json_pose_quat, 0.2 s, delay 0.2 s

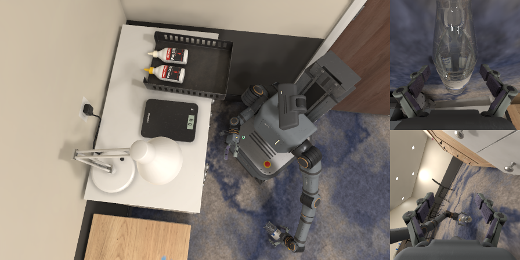R 325 -58 354, 75 66 5, 33 -31 -89, 92. L 352 497 25, 6 -42 -90, 99 13 1, 106. Camera 721 95 2077, -19 -23 -95, -78 62 0
{"right": {"position": [0.325, -0.058, 0.354], "rotation": [0.574, -0.676, 0.130, -0.445], "gripper": 0.092}, "left": {"position": [0.352, 0.497, 0.025], "rotation": [0.167, 0.645, 0.732, -0.142], "gripper": 0.106}}

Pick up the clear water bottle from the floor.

{"left": {"position": [0.352, 0.498, 0.024], "rotation": [0.166, 0.645, 0.732, -0.142], "gripper": 0.066}}
